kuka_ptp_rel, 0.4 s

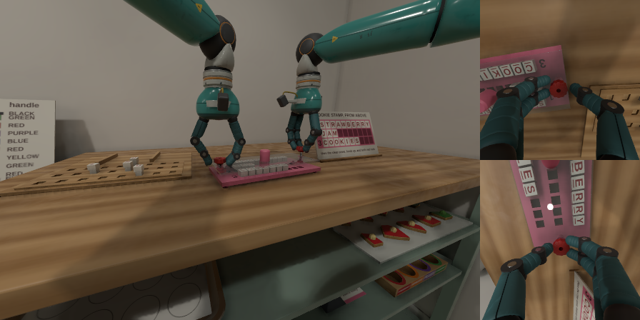R joints 104 71 -72 82 -84 90 -150, 584 -299 66, 1 0 -100, 100 10 1, 19, tips 0 -19 146, 12 17 147, -12 17 147. L joints 133 24 -105 67 -61 73 150, 546 -60 51, 1 2 -100, 5 100 2, 29, tips 0 24 146, 12 -23 147, -12 -23 146. Torso joints 399. Base. Head -14 14. Camera 188 -22 136, 94 -23 -24, -24 -97 0

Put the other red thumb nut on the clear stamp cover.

R: PTP_REL {A1 -0.81, A2 -0.09, A3 -0.15, A4 0.29, A5 -0.38, A6 -0.88, A7 0.14}
R: GRIP(3.6)
L: GRIP(29.9)
